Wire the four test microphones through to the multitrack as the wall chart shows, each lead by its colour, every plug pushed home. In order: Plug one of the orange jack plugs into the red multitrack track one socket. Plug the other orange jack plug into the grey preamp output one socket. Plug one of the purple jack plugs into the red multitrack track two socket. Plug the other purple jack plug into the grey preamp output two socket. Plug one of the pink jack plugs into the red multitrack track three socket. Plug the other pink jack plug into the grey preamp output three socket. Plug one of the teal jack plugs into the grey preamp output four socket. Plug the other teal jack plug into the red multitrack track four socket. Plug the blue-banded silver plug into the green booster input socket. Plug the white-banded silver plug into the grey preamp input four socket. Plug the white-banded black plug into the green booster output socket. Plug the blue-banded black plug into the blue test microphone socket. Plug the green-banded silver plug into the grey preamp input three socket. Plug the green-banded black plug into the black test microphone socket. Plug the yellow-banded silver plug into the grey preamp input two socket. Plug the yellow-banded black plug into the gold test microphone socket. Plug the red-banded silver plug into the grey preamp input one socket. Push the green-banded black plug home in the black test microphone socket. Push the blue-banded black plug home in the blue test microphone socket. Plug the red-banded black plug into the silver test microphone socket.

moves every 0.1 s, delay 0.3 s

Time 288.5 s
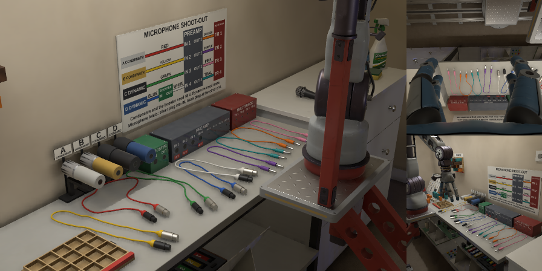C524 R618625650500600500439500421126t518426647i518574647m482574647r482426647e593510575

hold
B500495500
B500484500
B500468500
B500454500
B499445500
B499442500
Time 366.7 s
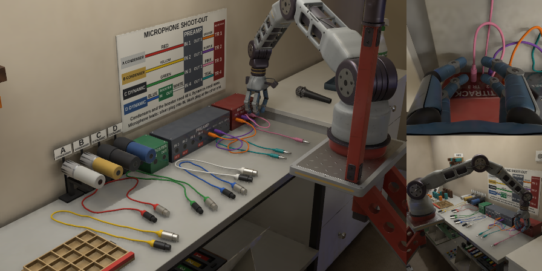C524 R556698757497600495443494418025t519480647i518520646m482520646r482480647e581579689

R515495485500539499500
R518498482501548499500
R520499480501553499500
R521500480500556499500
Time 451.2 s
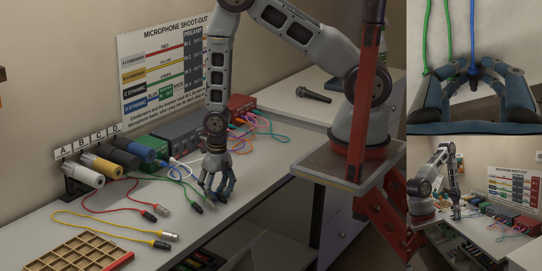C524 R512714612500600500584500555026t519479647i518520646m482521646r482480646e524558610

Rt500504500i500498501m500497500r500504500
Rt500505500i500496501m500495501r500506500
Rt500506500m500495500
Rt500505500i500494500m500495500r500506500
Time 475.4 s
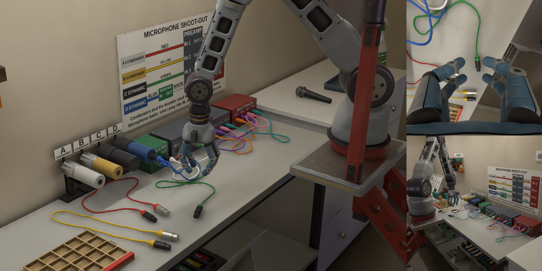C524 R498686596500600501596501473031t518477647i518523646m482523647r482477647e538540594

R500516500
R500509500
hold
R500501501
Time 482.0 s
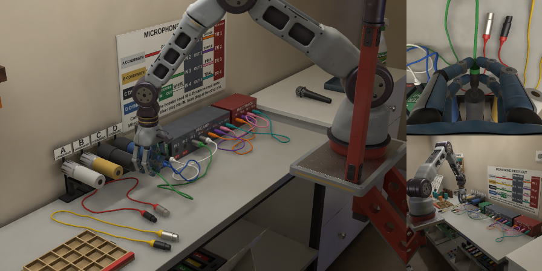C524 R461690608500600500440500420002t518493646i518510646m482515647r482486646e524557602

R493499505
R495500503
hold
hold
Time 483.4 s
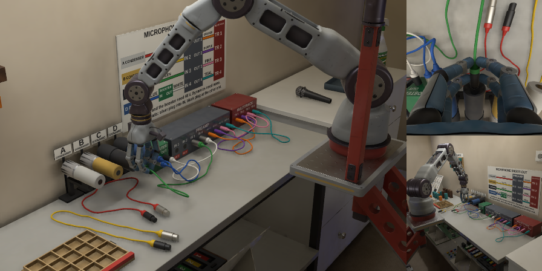C524 R456690612501600500441500419002t518493646i518510646m482514647r482486646e522561604

hold
hold
R495499503
R497499502
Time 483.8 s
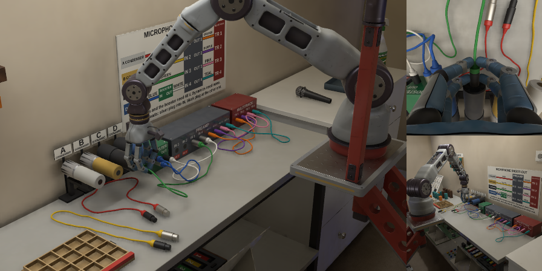C524 R455690613502600499441501419002t518493646i518510646m482514647r482486646e521562605

R500499500
R501500499
R501500499
hold
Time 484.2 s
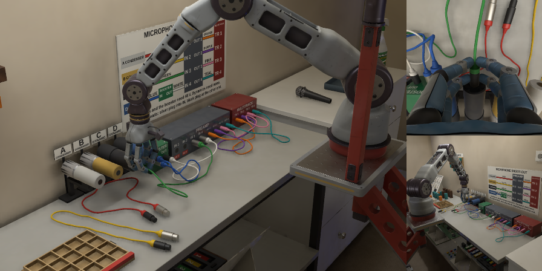C524 R455690613501600500441500419002t518493646i518510646m482514647r482486646e521562605

hold
R501500499t500519489i500473484m500470484r500529485
Rt500505496i500488493m500485493r500514493
Rt500490500i500506499m500502499r500497499
Rt500485501i500513501m500509500r500491500
Rt500484501i500515501m500510500r500491500
Rt500492500i500510501r500492501
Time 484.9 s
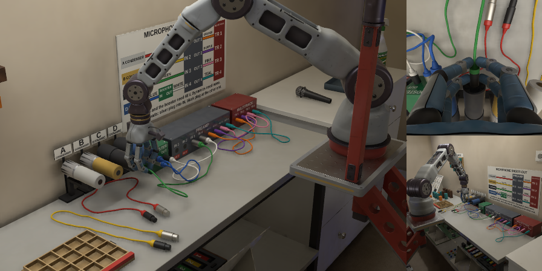C524 R455690612500600500441500419003t518491646i518510646m482515646r482485646e522561605

Rt500498500i500504500m500503500r500497500
hold
R501497500i500499500r500501500
R501493499
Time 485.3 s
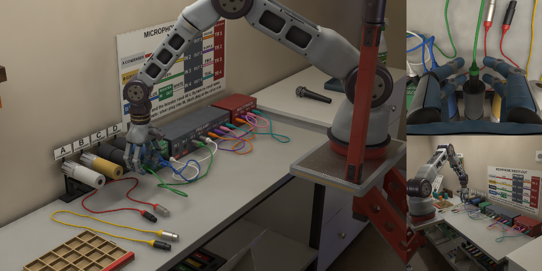C524 R455690612501600500441500419033t518476646i518524646m482524646r482475646e522561605

R502487498m500499500
R503483498
R504481495500504500500
R505483491500511500500
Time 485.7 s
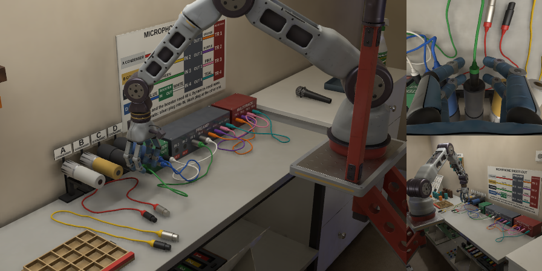C524 R456687612501600500441500419031t518476647i518523646m482524646r482476646e523559604

R506488485500522500500
R507494478500535500500
R509499471500545500500
R510500467500552500500
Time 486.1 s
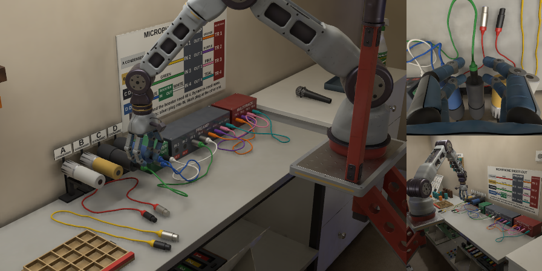C524 R458680608500600500428500430031t518476647i518523646m482523646r482476646e526553602

R511501465500556500500
R510500465500557500500
R510499465500557500500
R511500465500557499500
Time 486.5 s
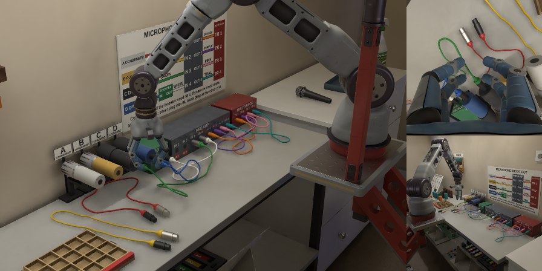C524 R461680597500600500401500484031t518476647i518523646m482523646r482476646e528551597

R511501465500557500500
R511500465500557500500
R510500465500557500500
R510501465500557500500
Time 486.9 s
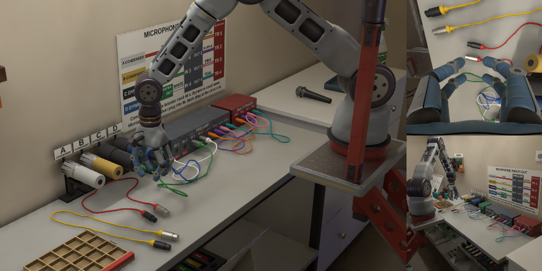C524 R466680582500600500421500561031t518476647i518523646m482523646r482476646e530549588

R510506468500553500500
R509512472500546500500
R506519479500535500500
R504524486500523500500
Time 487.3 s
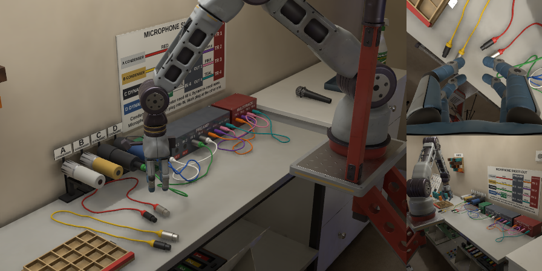C524 R470680568500600500491500600031t518476647i518523646m482523646r482476646e532548580

R502527493500512500500
R501527497
R501523499
R500517500
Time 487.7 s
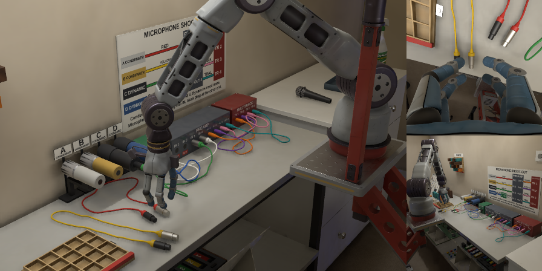C524 R473689560500600500535500594031t518476647i518523646m482523646r482476646e530551574

R500510500
hold
hold
hold
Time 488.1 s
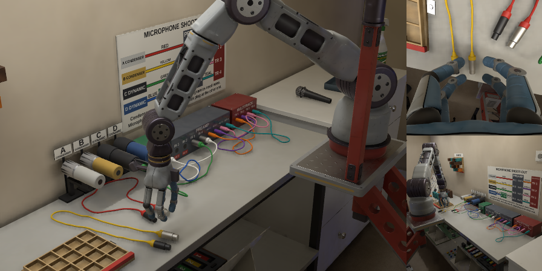C524 R473697559500600500536500593031t518476647i518523646m482523646r482476646e526558572

R499507500500501500500
R499515499t500506498i500492498m500492498r500508498
R499523498500501500500t500501500i500499500m500499500r500501500
R499527497499501500500t500504499i500495499m500495499r500505499
R499527498t500499501i500502501m500502501r500498501
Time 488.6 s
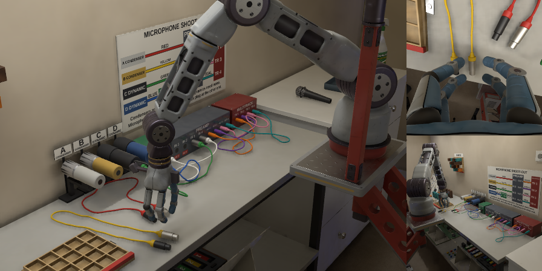C524 R473700559500600500537500593031t518476647i518523646m482523646r482477646e524561572

R500523500500501500500
R500515500
R500508500
hold
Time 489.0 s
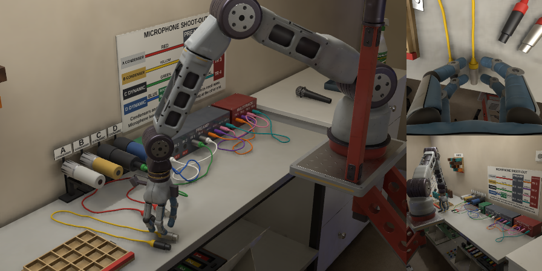C524 R472709558500600500538500593023t518480646i518519646m482519646r482480646e521567571

R500501500
hold
hold
Rt500503500i500497500m500497500r500503500
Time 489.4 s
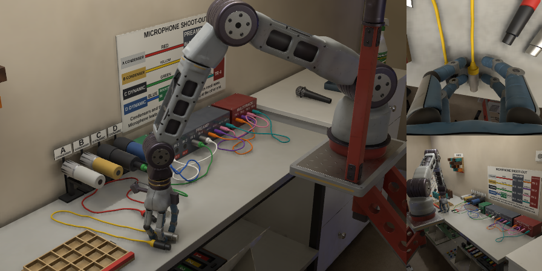C524 R472714558500600500538500592027t518479647i518521646m482521646r482479646e519570570

Rt500505500i500496500m500496500r500504500
Rt500505500i500496500m500496500r500504500
Rt500505500i500496500m500496500r500504500
Rt500505500i500496500m500496500r500504500
Rt500505500i500496500m500500501r500500501
Rt500505500i500496500m500501500r500499500
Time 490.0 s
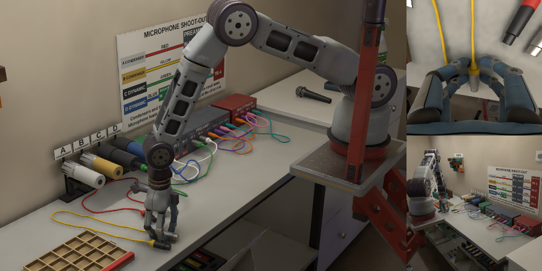C524 R472714558500600500538500592019t518483647i518518646m482518646r482482646e519570570

Rt500505500i500496500
Rt500505500i500496500
Rt501500500i500498500
Rt500507497i500490496m500488496r500512496
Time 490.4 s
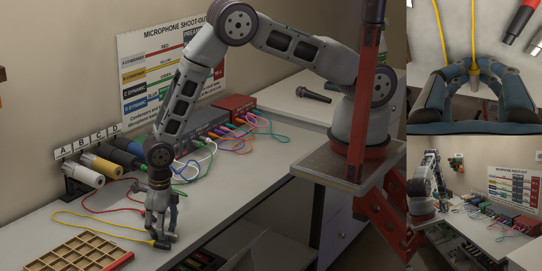C524 R472714558500600500538500592008t518489647i518513646m482518647r482482647e519570570

Rt500515493i500479490m500477491r500523491
Rt500521489i500471484m500470485r500530485
Rt500518491i500475487m500474488r500526488
Rt500516492i500477489m500476490r500523490
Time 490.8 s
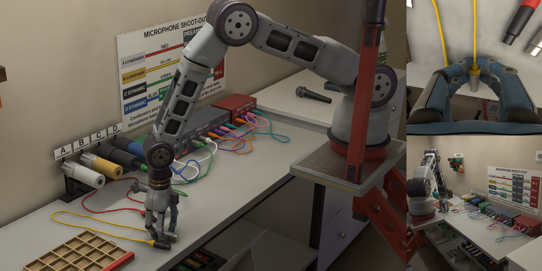C524 R472714558500600500538500592004t519491647i518511647m482517646r482483646e519570570

hold
hold
R500494500m500476489
R500487500
R500476500
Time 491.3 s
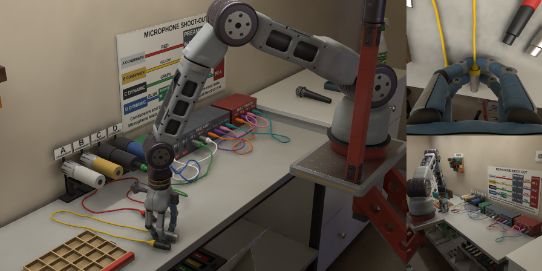C524 R472714558500600500538500592002t519493646i518511646m482516646r482485646e519570570

R500469502500499500500
R502461507500495500500
R504459515499489500500
R507458529498479500500
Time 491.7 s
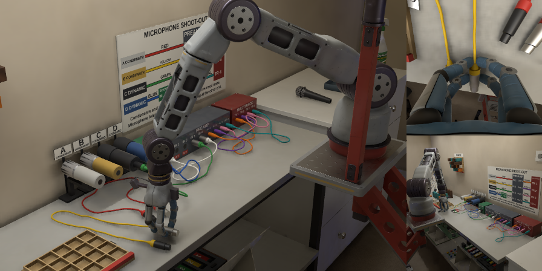C524 R472709558500600500538500592002t519493646i518511646m482515647r482485646e521566571

R510460542498470500500
R513466552497462500500t500517491i500476487m500475488r500525488
R514473558497457499500t500519490i500473485m500472486r500528487
R515484561497455498500t500521488i500470483m500469484r500530484
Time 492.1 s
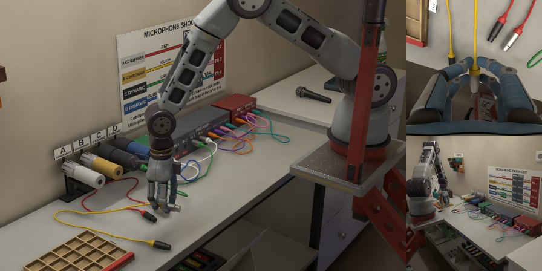C524 R474690567499600498517502599002t519493646i518511646m482515647r482485646e530549580

R515492561497455498500t500522487i500469481m500468482r500531483
R515498561497455498500
R515500561497455498500
R515501560498455497500i500469482m500468483
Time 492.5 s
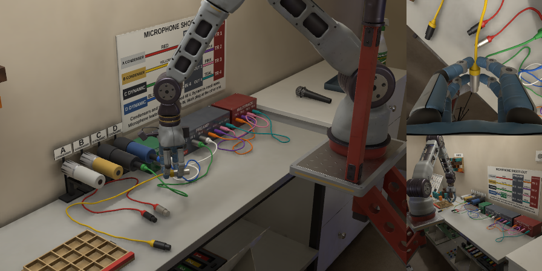C524 R480680588502600495465506593002t519493646i518510646m482515646r482485646e535543593

R515500560498455497500
R515500560499455496500
R515500560500455496500
R514501559500455497500
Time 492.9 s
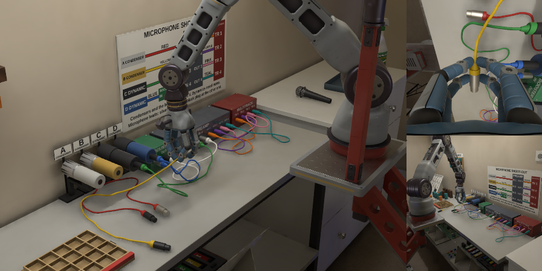C524 R487680617510599494412511546002t519493646i518510646m482515646r482485646e537543611

R515503559501455497500
R515510559502455497500
R515517557502456497500
R513524551502461497500
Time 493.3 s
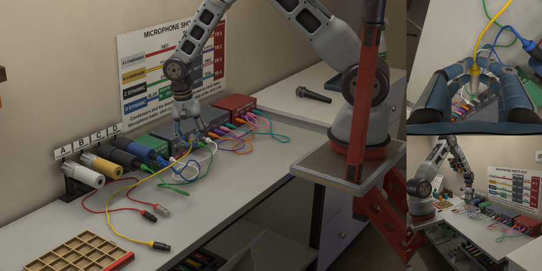C524 R492680639515599500402515492002t519493646i518510646m482515646r482485646e538544620

R509529542502468498500
R504532529502479499500
R500533517502488500500
R497531508
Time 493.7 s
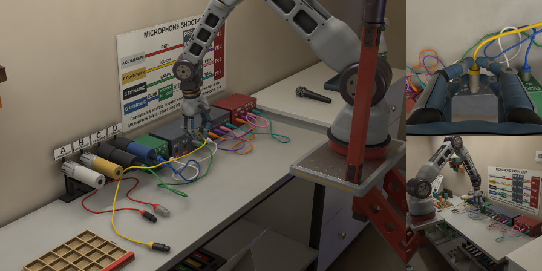C524 R499688666516598513428520433002t519493646i518510646m482515646r482485646e538551634

R496527504
R497520502500500500500t500519490i500472485m500471486r500528486
R497514501t500515492i500477489m500477489r500523490
R498507501
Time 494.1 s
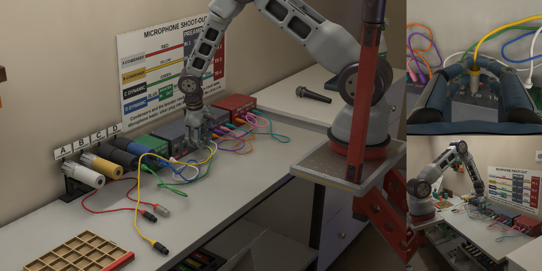C524 R499700672514598517440522423002t519493646i518510646m482515646r482485646e534558638

hold
hold
hold
hold
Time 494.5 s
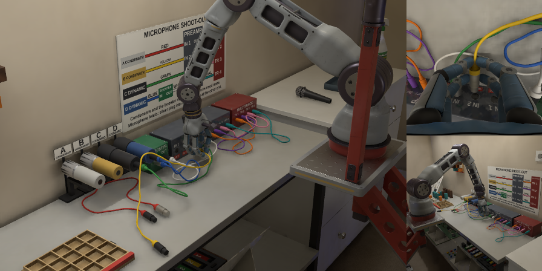C524 R498706673514598517440522423002t519493646i518510646m482515646r482485646e531564639

R498500501500498500500
R496500503500497500500
R494500505500497501500
R493500507500498501500
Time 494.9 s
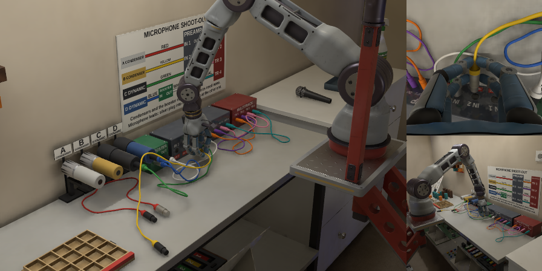C524 R498706673514598517440522423002t519493646i518510646m482515646r482485646e531564639

R492500507500498500500
R492500507
R493500505
R496500504
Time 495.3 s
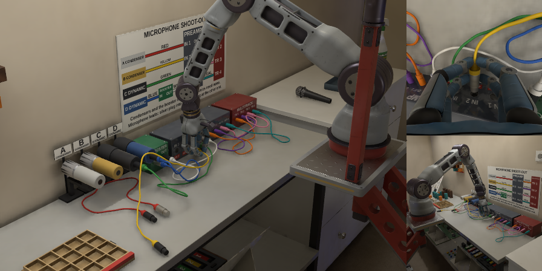C524 R496706675512598517442521421002t519493646i518510646m482515646r482485646e531565640

R497500502t500517491i500476487m500475488r500525488
Rt500519490i500473485m500472486r500528486
Rt500521488i500470483m500469484r500530484
Rt500522488i500469482m500468483r500532483
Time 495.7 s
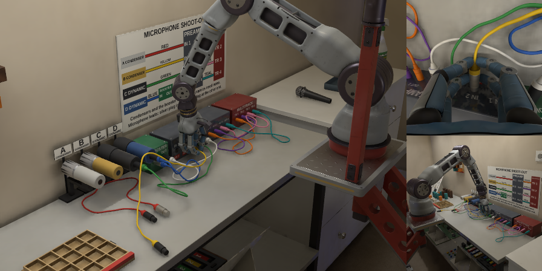C524 R493706677513598517443522421002t519493646i518510646m482515646r482485646e530566641

hold
hold
R497500502
R495500504
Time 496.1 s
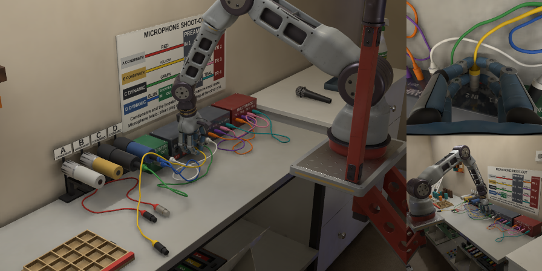C524 R493706677513598517443522421002t519493646i518510646m482515646r482485646e530566641

R492500506
R491500507
R490500508
R490499508501500501500
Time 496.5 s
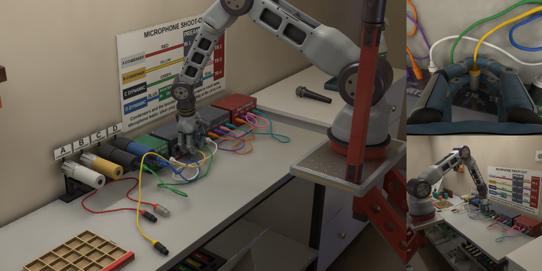C524 R493706678513598517443522421002t519493646i518510646m482515646r482485646e530567641

hold
hold
R494500504
R496500502
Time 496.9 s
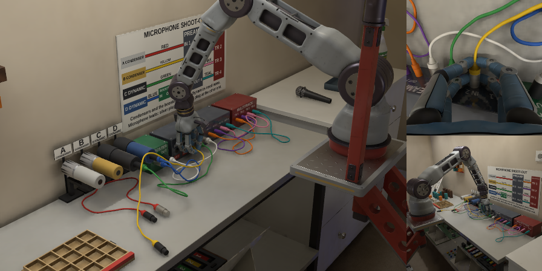C524 R491706679514598517443522421002t519493646i518511646m482515646r482485646e530568641

R499500501
R500500500
R501500500
hold
Rt500516492i500476488m500476489r500524489
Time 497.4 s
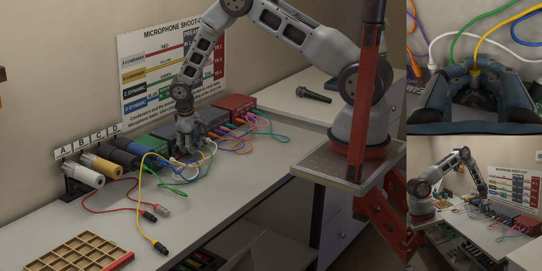C524 R491706679513598518443522421002t519493646i518510646m482515646r482485646e530567641

Ri500477488r500523489
Rt500515492i500478489m500477490r500522490
Rt500508495i500485493m500484493r500516493
Rt500495499i500500498m500497498r500503498
Rt500486500i500511500m500506500r500493500
Rt500485501i500514501m500508501r500492501
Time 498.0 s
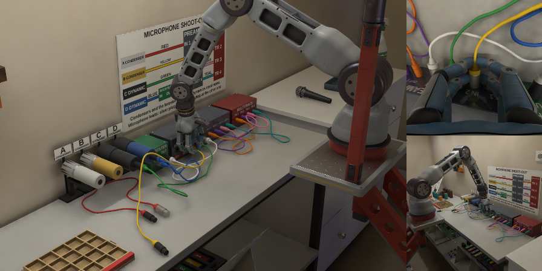C524 R491706679512598518443522421002t519492646i518510646m482515646r482485646e530567641

Ri500512501m500508501r500492501
Rt500496500i500505500m500504500r500497500
Ri500501500m500501500
R499499500
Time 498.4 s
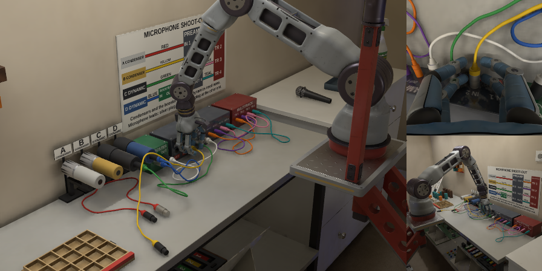C524 R492706679512598518443522421029t519478647i518522646m482522647r482477647e530567641

R500494499
R501487499
R501478499
R501471497500501500500
R501464491499506500500
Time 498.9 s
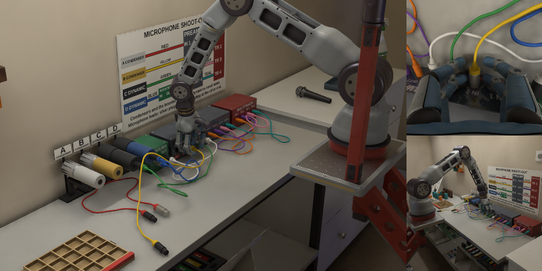C524 R492705679512598518443522421031t519477646i518523646m482524647r482477646e530566641

R499462483499512500500
R496465469499523501500
R493470456499533501500
R490479447498541502500
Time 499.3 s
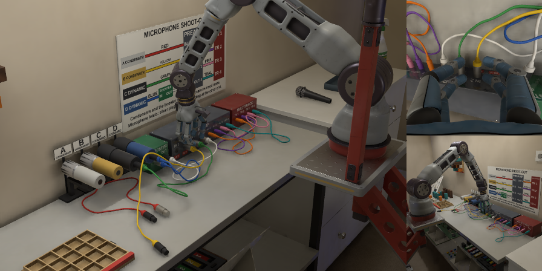C524 R492694677513598517440521423031t519477646i518523646m482524647r482477646e534558638

R489489441498545502500
R489496439499547502500
R488499438499548503500
R488500438500548503500
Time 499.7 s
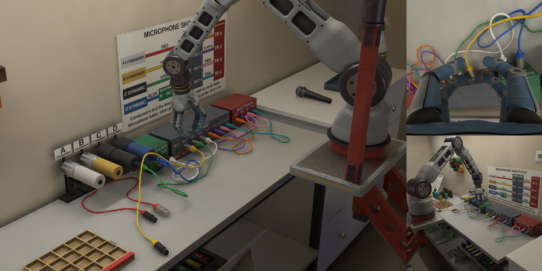C524 R489680657516598508409518462031t519477646i518523646m482524647r482477646e536548626

R488501437500548503500
R488501437501548503500
R488500438501549503500
R489500438502548503500
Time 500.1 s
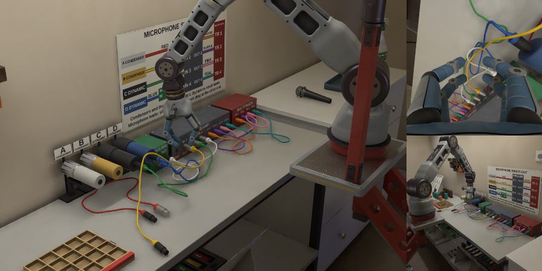C524 R485680634514599498403514520031t519477646i518523646m482524647r482477646e535546617

R489500438502548502500
R489501438502547502500
R489501440502546502500
R489500441503545501500
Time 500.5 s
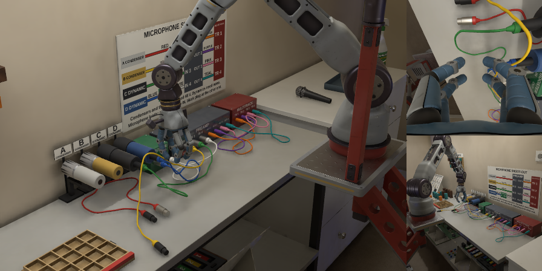C524 R480680604506600493445509583031t519477646i518523646m482524647r482477646e534544600

R489500442503544500500
R489501442503544500500
R489502442502545499500
R489507446502542499500
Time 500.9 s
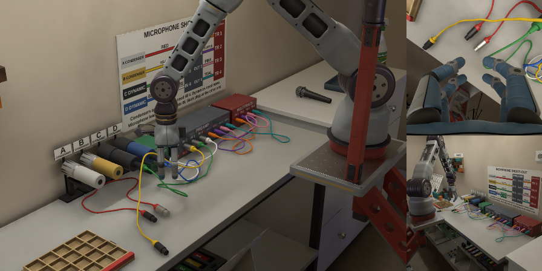C524 R475680582500600495499505600031t519477646i518523646m482524647r482477646e534544589

R491515453502537499500
R493521465501527499500
R496525479500516500500
R498526491500508500500
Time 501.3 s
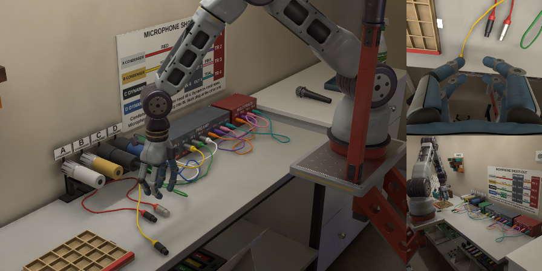C524 R471682556499600499563501578031t519477646i518523646m482524647r482477646e531551571

R499525496
R499521499
R500516500
R501509501
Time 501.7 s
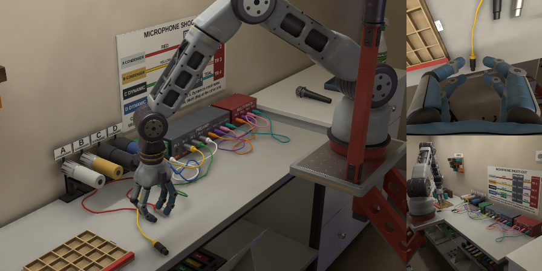C524 R469692548500600500578500562031t519477646i518523646m482524647r482477646e527559566

hold
hold
hold
R500507499t500501500i500498500m500497500r500501500
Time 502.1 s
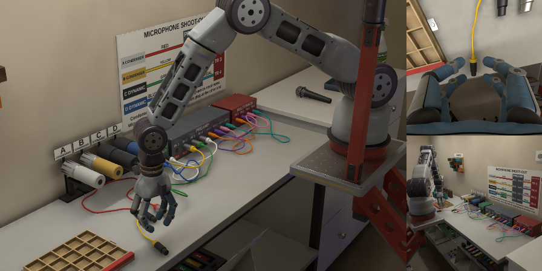C524 R469698548500600500578500562031t519477646i518523646m482524647r482477646e525562566

R501515497t500502500i500496500m500495499r500503500
R502524496t500509497i500486496m500485495r500514496
R502528497t500501500i500499500m500499500r500501500
R500527498i500503501m500504501
